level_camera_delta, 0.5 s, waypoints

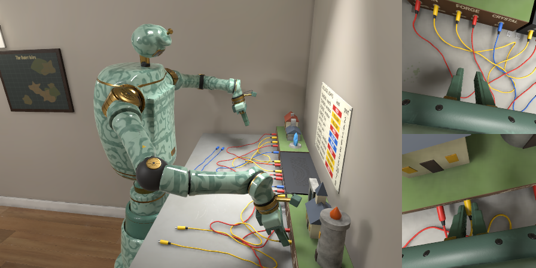R 223 596 636, 41 91 -9, -21 -1 -98, 11. L 225 474 1367, 33 94 -7, -21 0 -98, 21. Base. Camera 641, -2 36 93, 100 5 0

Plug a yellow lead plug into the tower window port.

R499497501500500499515 L500500500 B500500500
